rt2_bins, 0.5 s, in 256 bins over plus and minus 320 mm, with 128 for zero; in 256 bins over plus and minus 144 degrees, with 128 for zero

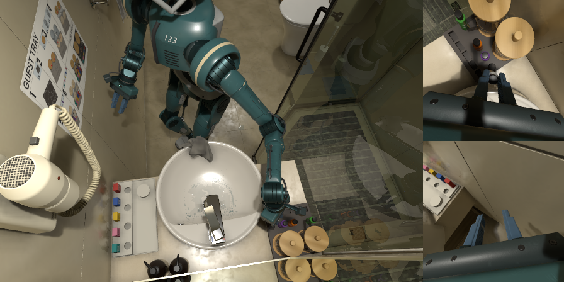R 368 -41 982, 66 14 -74, 20 -98 -1, 35. L 163 716 956, -7 37 -93, 98 21 1, 18. Base. Camera 458 641 1912, -29 -30 -91, -76 64 3

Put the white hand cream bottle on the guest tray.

0 128 128 128 128 128 128 173 127 135 108 128 128 140 228 128 128 128
